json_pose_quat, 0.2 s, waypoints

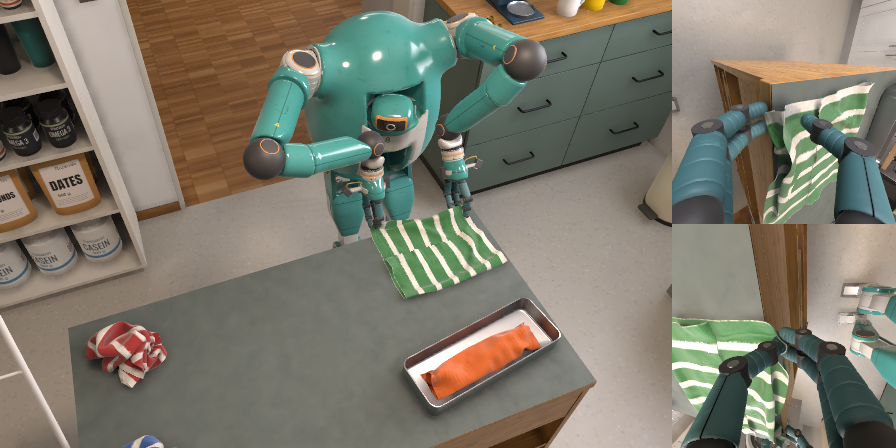R 312 -125 881, 26 0 -96, -96 2 -26, 0, tips 0 -5 146, 12 3 147, -12 4 147. L 343 120 871, 57 0 -83, 83 -1 56, 36, tips 0 27 145, 12 -26 147, -12 -26 147. Base. Camera 1281 -576 2101, -62 22 -76, 34 94 -1
{"right": {"position": [0.312, -0.125, 0.881], "rotation": [0.094, -0.695, 0.707, -0.095], "gripper": 0.000, "thumb": [0.000, -0.005, 0.146], "index": [0.012, 0.003, 0.147], "middle": [-0.012, 0.004, 0.147]}, "left": {"position": [0.343, 0.120, 0.871], "rotation": [0.207, 0.680, 0.671, 0.211], "gripper": 0.036, "thumb": [0.000, 0.027, 0.145], "index": [0.012, -0.026, 0.147], "middle": [-0.012, -0.026, 0.147]}, "base": [0.000, 0.000, 0.000]}

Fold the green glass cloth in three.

{"right": {"position": [0.311, -0.126, 0.880], "rotation": [0.093, -0.695, 0.707, -0.094], "thumb": [0.000, 0.023, 0.128], "index": [0.012, -0.020, 0.134], "middle": [-0.012, -0.017, 0.135]}, "left": {"position": [0.343, 0.119, 0.876], "rotation": [0.203, 0.678, 0.676, 0.207], "middle": [-0.012, -0.027, 0.146]}}
